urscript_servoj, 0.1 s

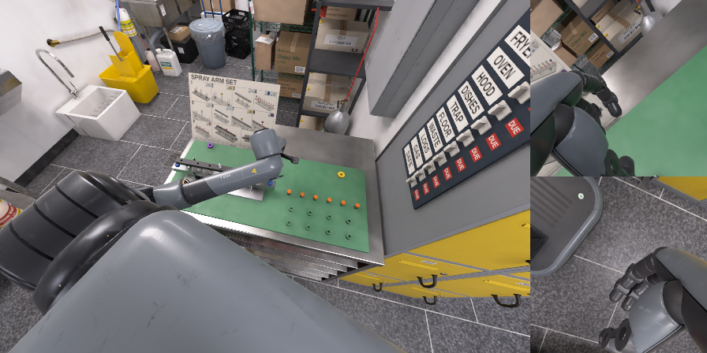R joints -37 12 -9 78 11 -55 -5, 13 -337 701, -78 0 -62, 62 1 -78, 32, tips 17 23 124, 26 71 125, 6 71 124, -15 71 121. L joints 4 39 -32 117 3 -77 57, 517 227 1041, 0 3 -100, -97 -23 0, 30, tips 17 -15 111, 27 -79 113, 6 -44 75, -13 -40 67. Torso joints 878. Base. Head 31 57. Camera 110 35 1619, 46 27 -84, 51 -86 0
servoj([-0.6525, 0.2148, -0.1492, 1.3558, 0.1931, -0.9562, -0.0885]) # right
rq_move(171) # right
set_thumb([0.017, 0.023, 0.124]) # right
set_index([0.026, 0.071, 0.125]) # right
set_middle([0.006, 0.071, 0.124]) # right
set_ring([-0.015, 0.071, 0.121]) # right
servoj([0.0735, 0.6797, -0.5635, 2.0472, 0.0502, -1.3404, 0.9995]) # left
rq_move(177) # left
set_thumb([0.017, -0.015, 0.111]) # left
set_index([0.027, -0.079, 0.113]) # left
set_middle([0.006, -0.044, 0.075]) # left
set_ring([-0.013, -0.040, 0.067]) # left
set_torso([0.878])
set_base([0.000, 0.000, 0.0000])
set_head([0.5329, 1.0007])

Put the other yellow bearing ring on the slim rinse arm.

servoj([-0.6518, 0.2149, -0.1490, 1.3549, 0.1941, -0.9565, -0.0889]) # right
rq_move(172) # right
set_index([0.026, 0.071, 0.124]) # right
set_middle([0.006, 0.070, 0.125]) # right
servoj([0.1931, 0.5837, -0.6409, 1.9124, 0.0256, -1.3277, 1.0044]) # left
rq_move(188) # left
set_thumb([0.017, -0.017, 0.107]) # left
set_index([0.027, -0.076, 0.109]) # left
set_base([0.000, 0.000, 0.0002])
